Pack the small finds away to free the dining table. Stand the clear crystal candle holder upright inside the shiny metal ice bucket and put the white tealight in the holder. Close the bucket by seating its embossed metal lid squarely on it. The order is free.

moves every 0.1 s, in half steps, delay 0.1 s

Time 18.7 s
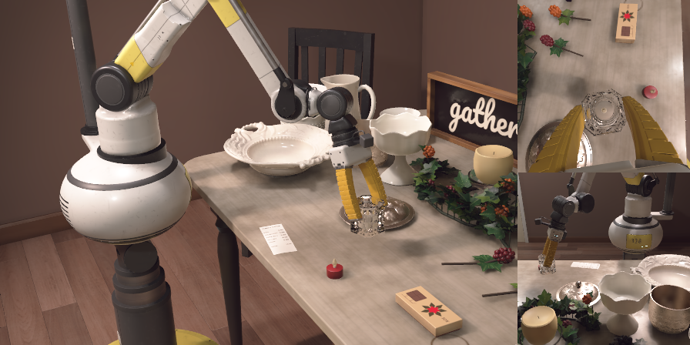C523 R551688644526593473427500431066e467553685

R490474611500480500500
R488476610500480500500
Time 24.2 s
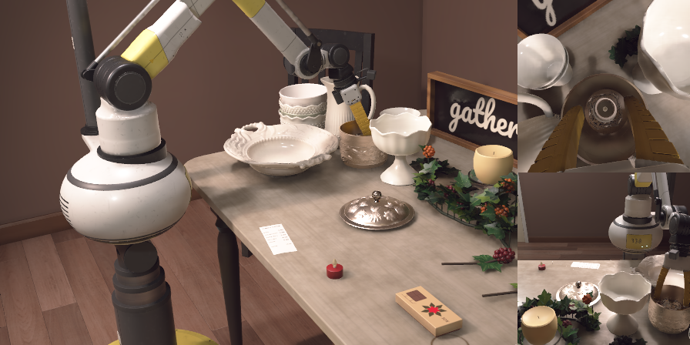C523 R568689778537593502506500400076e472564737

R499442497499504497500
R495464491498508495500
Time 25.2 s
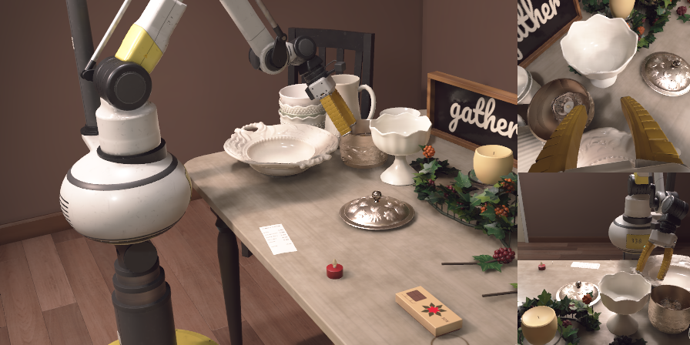C523 R550680749550584478468494405065e459550731

R462508406490534487500
R473510404490534487500
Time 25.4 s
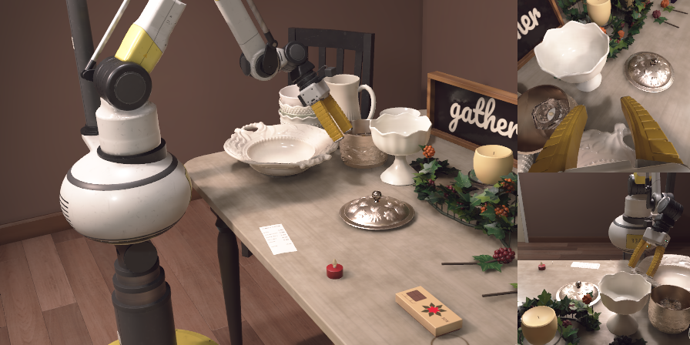C523 R545681739551580470457494410065e459550730

R487512403488534486500
R499514404489534485500
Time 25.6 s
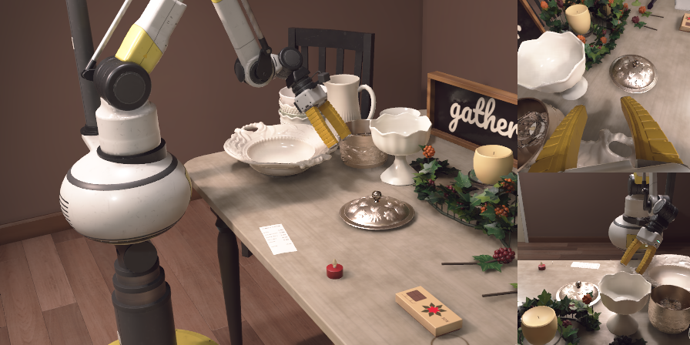C523 R544682729551577462447494416065e462551730

R512514405491536485500
R524516402491536485500
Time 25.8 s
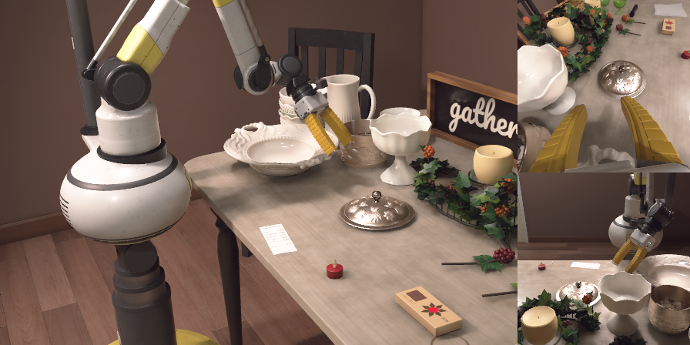C523 R545684719551573453436495423065e466554729

R539518403490534487500
R545518408490532487500
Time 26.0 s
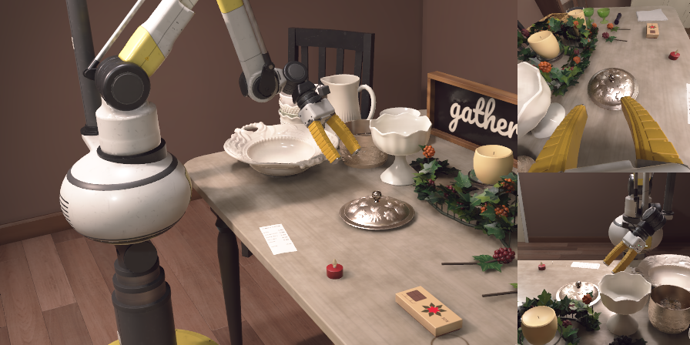C523 R548685709548569445427496432065e471558727

R546516417490530487500
R542514431492524488500
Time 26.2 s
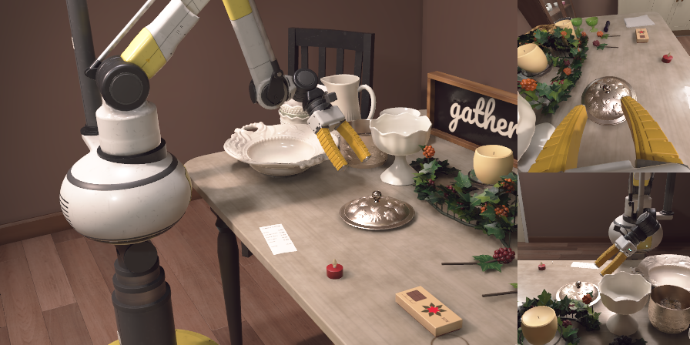C523 R553687700545565438420498440065e476562725

R530510454495516491500
R519506471495510496500
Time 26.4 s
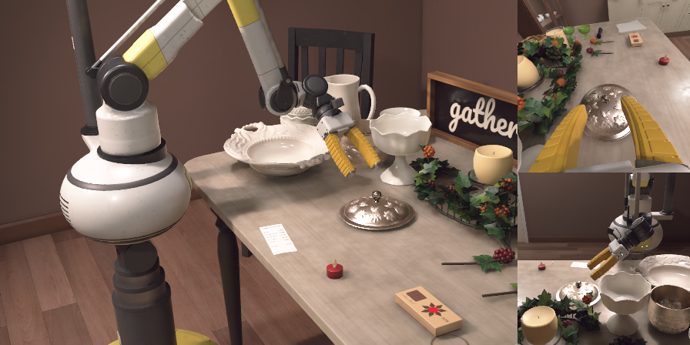C523 R557688695543562434416500445065e479566723

R508502486497506497500
hold
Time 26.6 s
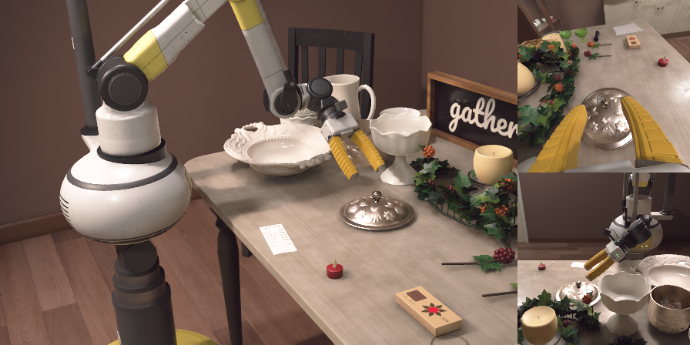C523 R558689693542561433415500447065e480567723

R501500498
hold
hold
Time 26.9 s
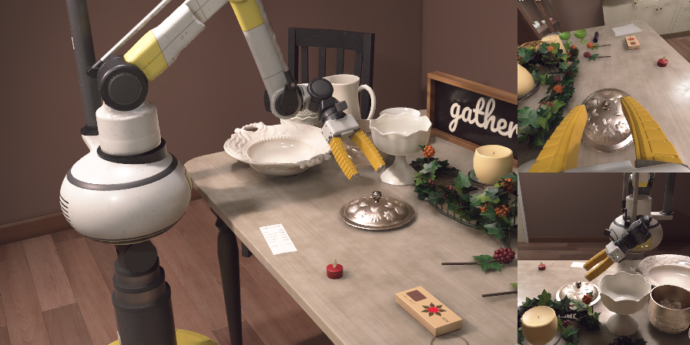C523 R558689693542561433415500447065e480567723

hold
R502510494500500500479
R507522488
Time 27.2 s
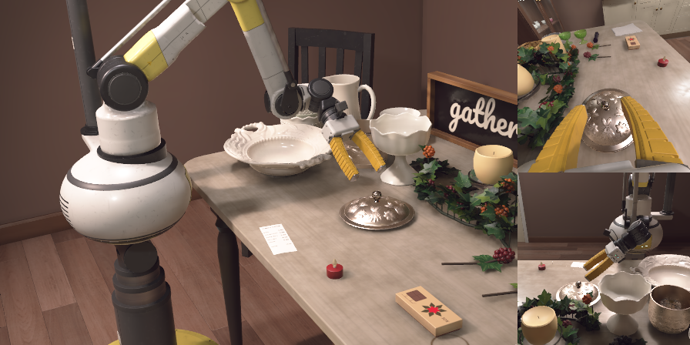C523 R558689693542561433415500447065e481568722

R513534479
R515542474
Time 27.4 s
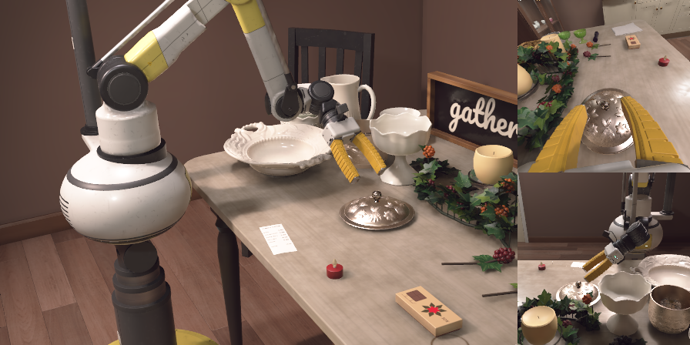C523 R559692691542561433415500448065e483571722

R518542473
R515536474
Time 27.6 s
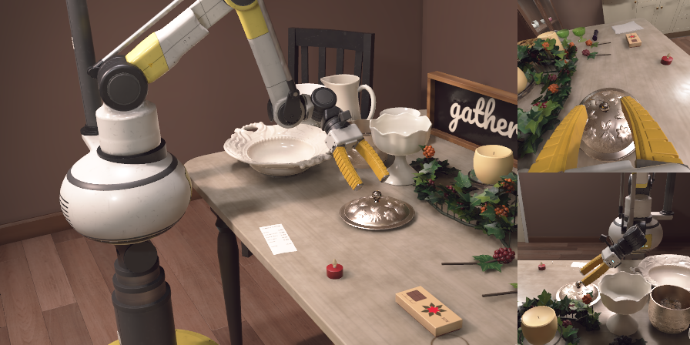C523 R561696688542561432415500447049e486575720

R512528477
R510520482
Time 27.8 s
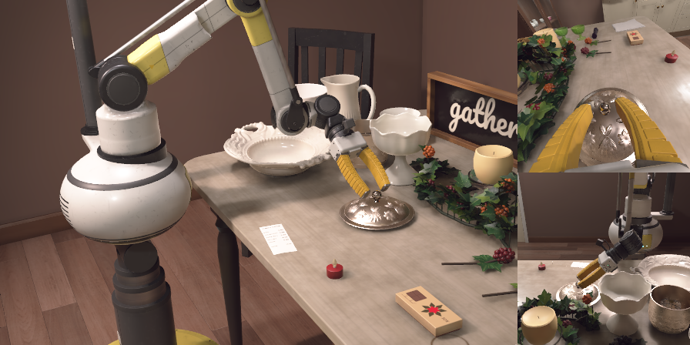C523 R562700685542561432415500448045e488578719

R506510492
hold
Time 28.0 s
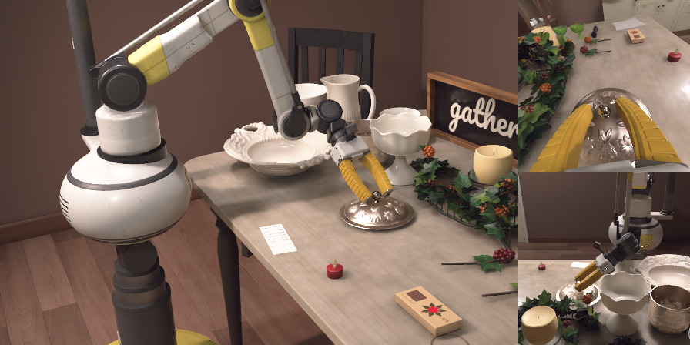C523 R563702683542561432415500447045e489579718

hold
R500500500500500500460
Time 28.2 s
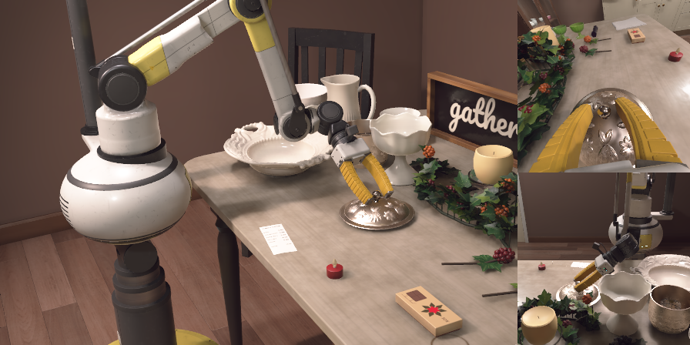C523 R563702684542561433415500447045e489579718

R500502500500500500460
R500500500500500500460
R500500500
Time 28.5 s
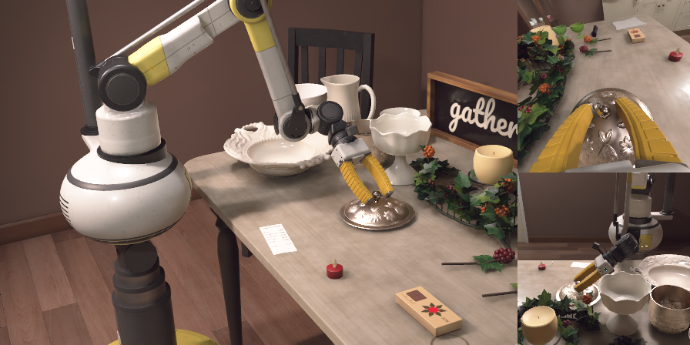C523 R563702684542561433415500447042e489579718

R500500500500500500467
hold
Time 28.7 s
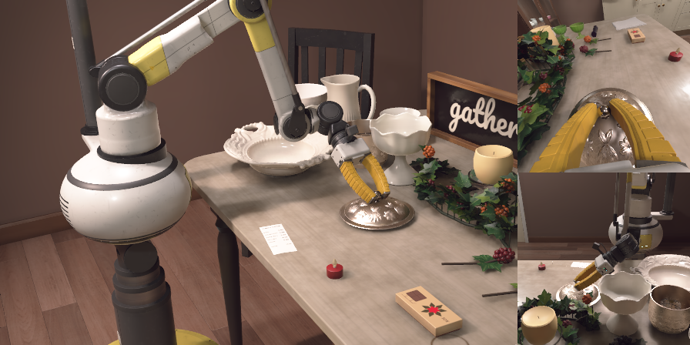C523 R563702684542561433415500447018e489579718

hold
hold
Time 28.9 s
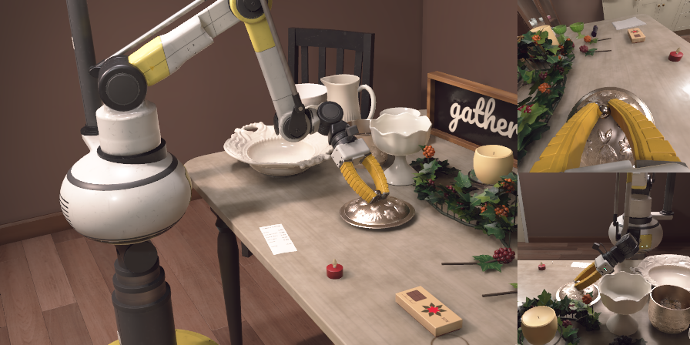C523 R563702684542561433415500447017e489579718

hold
hold
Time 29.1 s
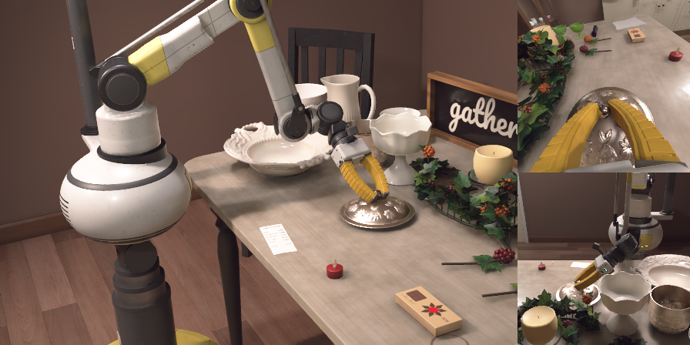C523 R563702684542561433415500447017e489579718

hold
R500488500
R499474502500496500500
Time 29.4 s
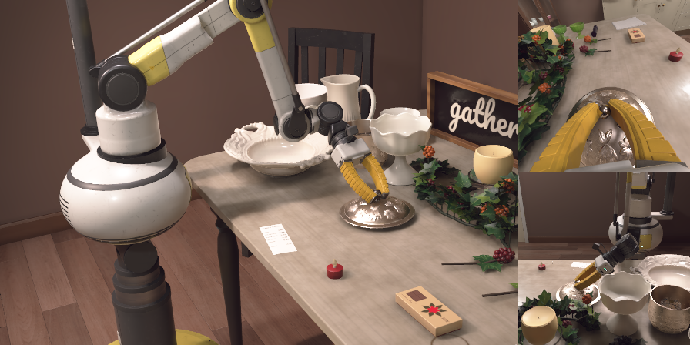C523 R563702684542561433415500447017e489579718

R498452506500492500500
R493432512500488500500
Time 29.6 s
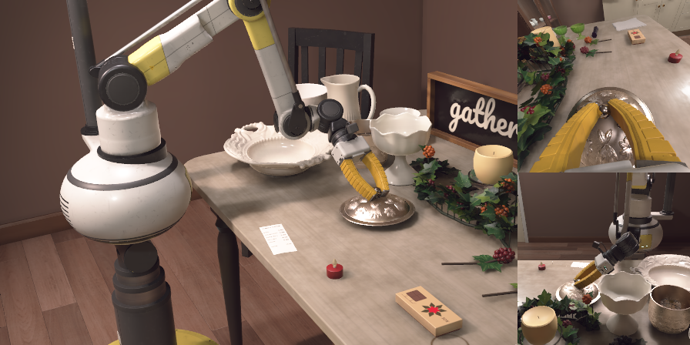C523 R563698684543561433416500446017e486574718

R484418528500484500500
R475416544500480500500
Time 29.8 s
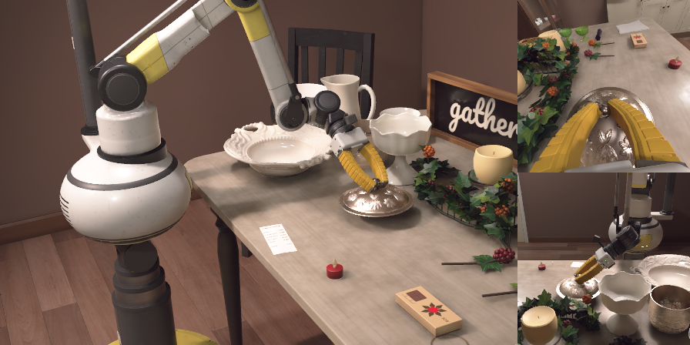C523 R562690686546561436418500442017e480566718

R465426561498478499500
R460442574498480499500
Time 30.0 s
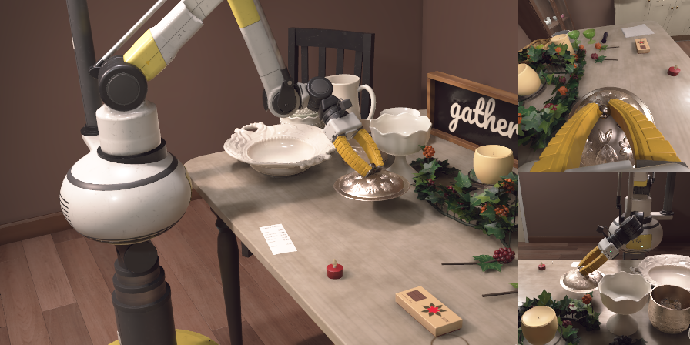C523 R559681691550562439423500436017e473558719

R453456585500480500500
R448466591500482500500
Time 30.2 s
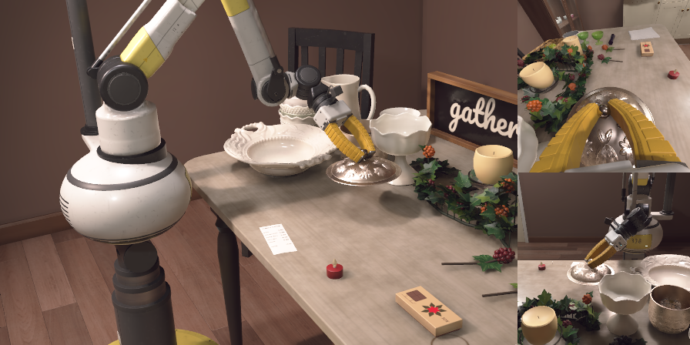C523 R555676700555561443428500430017e467553722

R448476591501482498500
R450484592500484500500
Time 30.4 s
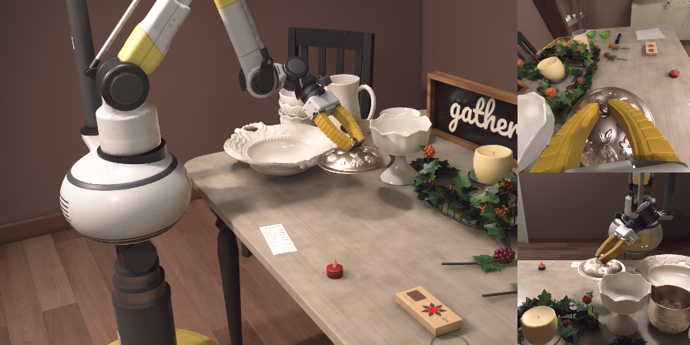C523 R549672709559561447433500426017e462550726

R448486591500484500500
R447484595500484500500
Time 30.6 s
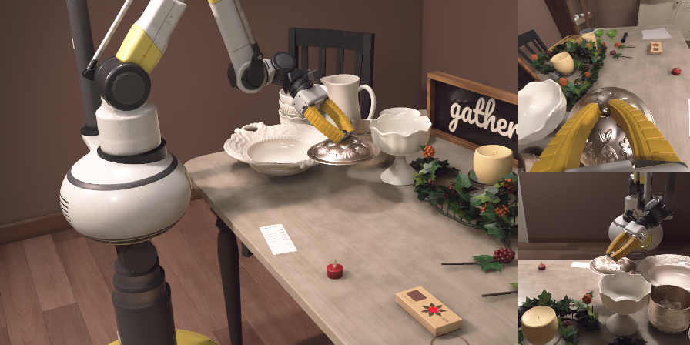C523 R543671719562561450438500422017e457548730

R453486595502484501500
R464490600501482503500
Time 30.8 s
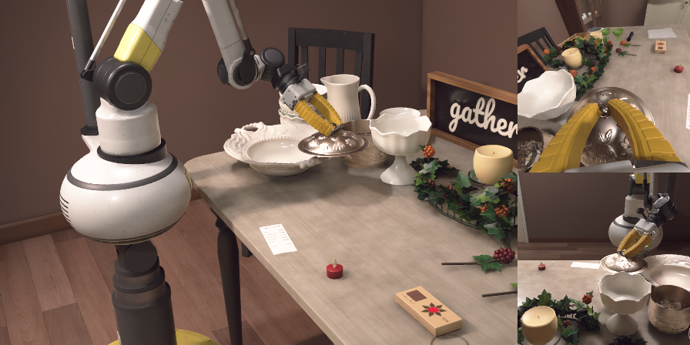C523 R537669729565560454442500418017e453546733

R482494605501478503500
R501500607500478500500
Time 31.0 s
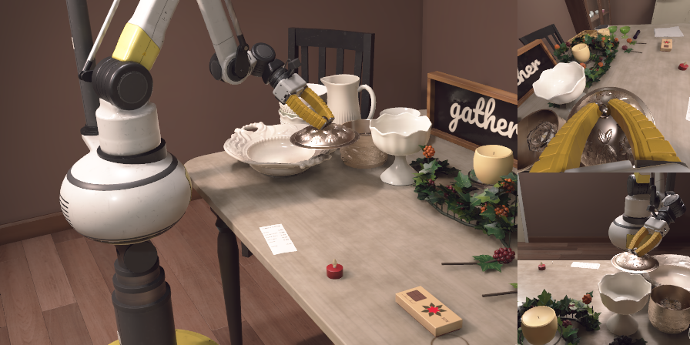C523 R534668740568561459448499414017e449546736

R526506602500478500500
R549512599502478501500
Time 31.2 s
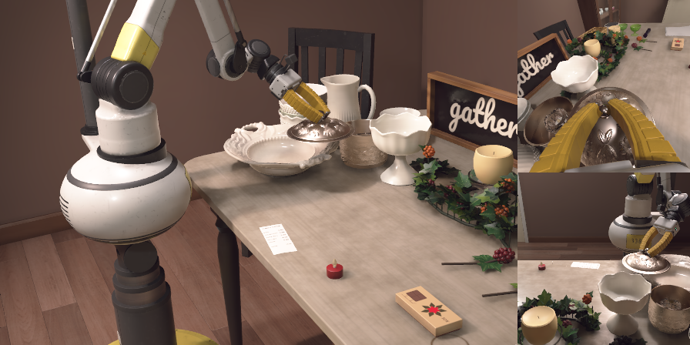C523 R535668751571561464455499411017e449547740

R568518585502478501500
R578520568503480499500
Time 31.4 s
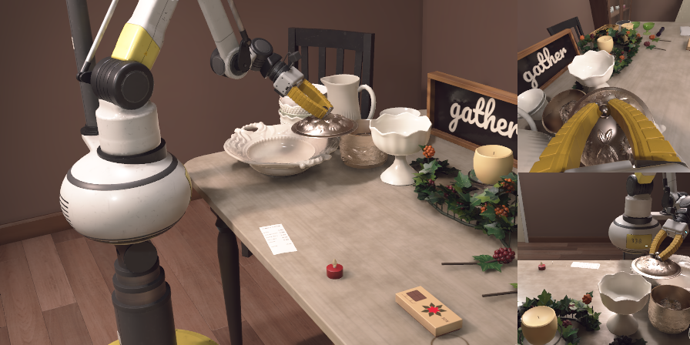C523 R540669761573561469462499408017e451550743

R579520555503482499500
R568518544501486498500
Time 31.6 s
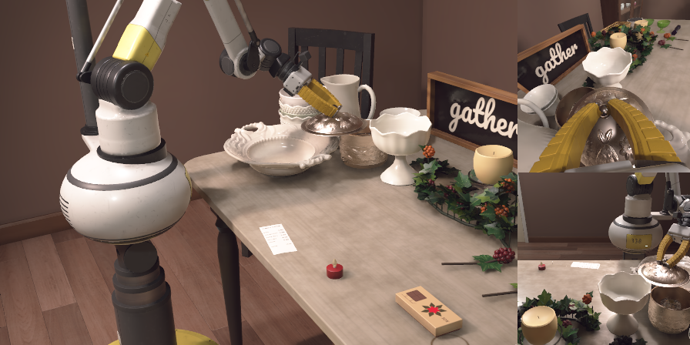C523 R549671768575561475468500405017e455554744

R547512528501490498500
R530508517500494500500
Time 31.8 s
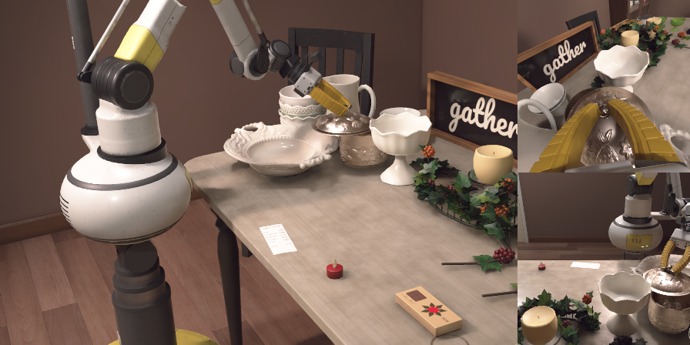C523 R555673772576561478473500404017e458556745

R515504506
hold
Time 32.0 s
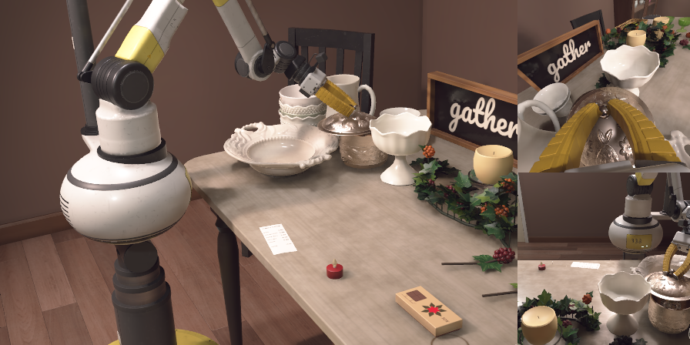C523 R558674774576561479474500403017e459557746

R502500501
hold
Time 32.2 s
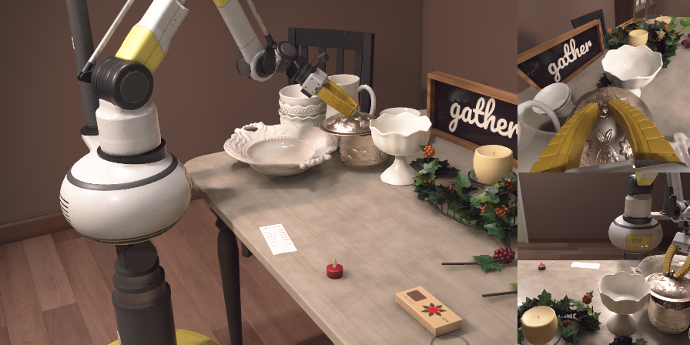C523 R558674774576561480474500403017e459557746

hold
hold
R507500503501500503500
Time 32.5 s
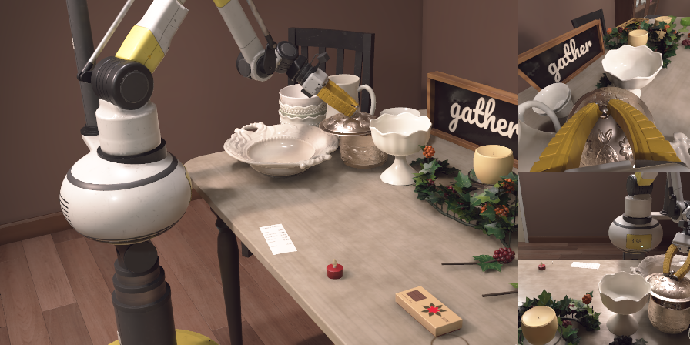C523 R558674774576561480474500403017e459557746

R518502508500500504500
R528504510500500506500
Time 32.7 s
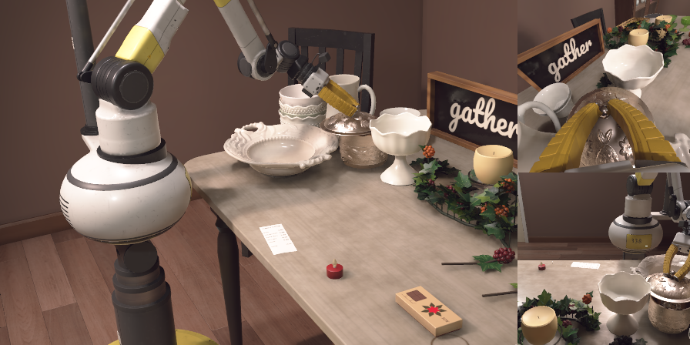C523 R560674775575563480474499403017e460558745

R530506511500498506500
R528506510
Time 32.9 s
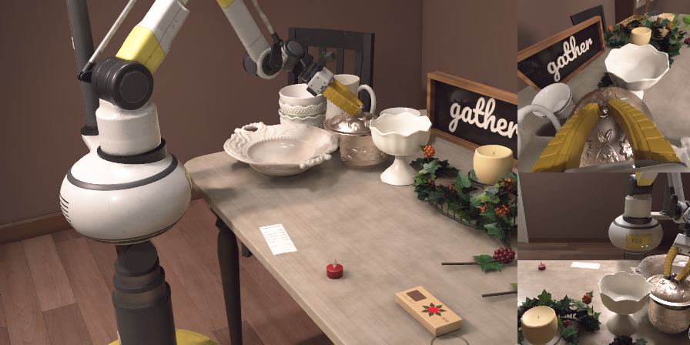C523 R563675776574565480475498403017e461559746

R523504507499500502500
R518502508
